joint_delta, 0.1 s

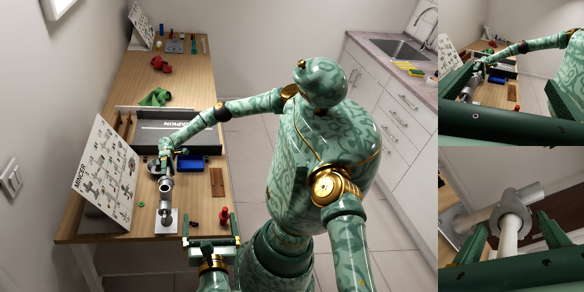R joints 70 22 -100 42 -17 87 132, 552 -56 939, -6 100 0, 17 1 99, 75. L joints 41 85 -43 105 -26 81 -121, 397 281 1163, 6 -100 0, -100 -6 0, 110. Torso joints 348. Base. Camera 439 743 1811, -8 -76 -65, -100 3 8

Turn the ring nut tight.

R484506552508452491262500 B500500500
